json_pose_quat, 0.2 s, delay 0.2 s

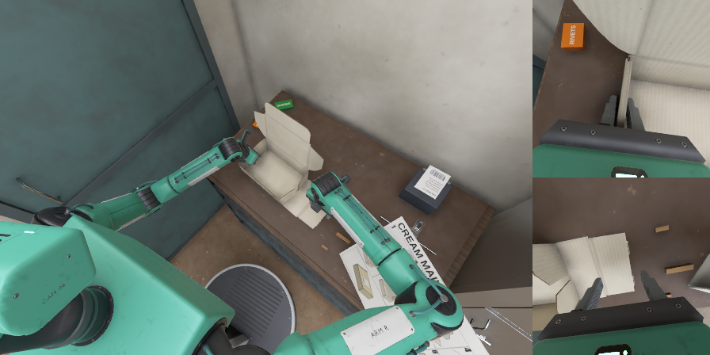R 542 -174 82, 1 4 -100, -25 -97 -4, 70. L 658 184 46, 53 -7 -84, -25 -96 -8, 18. Base. Camera 223 -278 1004, 32 34 -88, 51 -85 -14
{"right": {"position": [0.542, -0.174, 0.082], "rotation": [0.020, -0.992, 0.125, -0.004], "gripper": 0.070}, "left": {"position": [0.658, 0.184, 0.046], "rotation": [0.002, -0.950, 0.133, -0.281], "gripper": 0.018}, "base": [0.000, 0.000, 0.000]}

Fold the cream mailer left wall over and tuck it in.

{"right": {"position": [0.545, -0.174, 0.080], "rotation": [0.019, -0.992, 0.125, -0.002]}, "left": {"position": [0.661, 0.187, 0.044], "rotation": [0.002, -0.943, 0.127, -0.308], "gripper": 0.015}}
